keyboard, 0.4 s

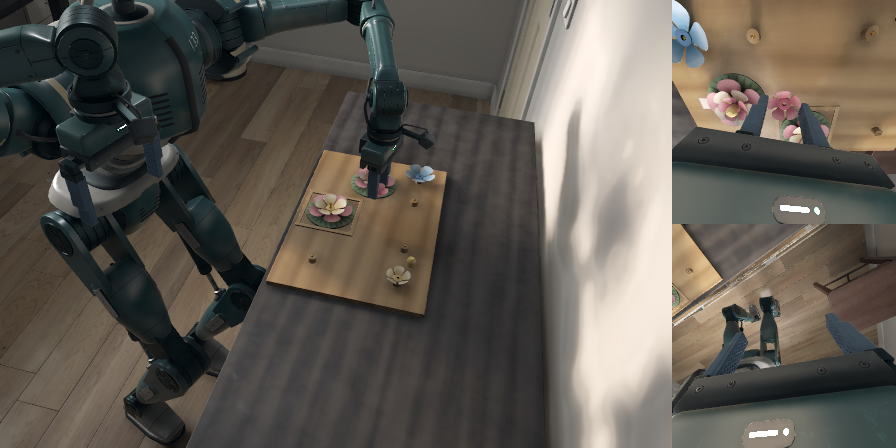R -256 500 611, 0 100 0, -49 0 -87, 110. L 130 757 974, 1 100 -1, -46 0 -89, 43. Base. Camera 832, 4 67 75, 100 -5 0

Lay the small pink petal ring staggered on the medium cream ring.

L> a76 f2 s16 e3 x1
